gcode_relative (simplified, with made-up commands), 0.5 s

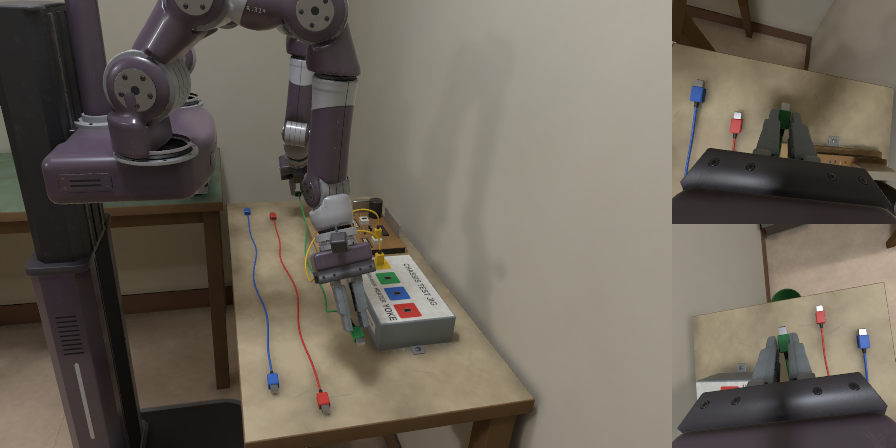R 362 -363 116, 15 -49 -86, -99 -7 -13, 17. L 368 334 83, 8 49 -87, 100 -2 8, 17. Base. Camera 170 -1017 605, 21 88 -42, 98 -21 4

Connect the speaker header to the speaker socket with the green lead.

T1 G91 G1 X39.8 Y59.6 Z38.2 A19.7 B-4.0 C2.0 S0.0
T2 G91 G1 X15.3 Y-15.4 Z42.2 A-19.7 B-3.1 C-1.0 S0.0
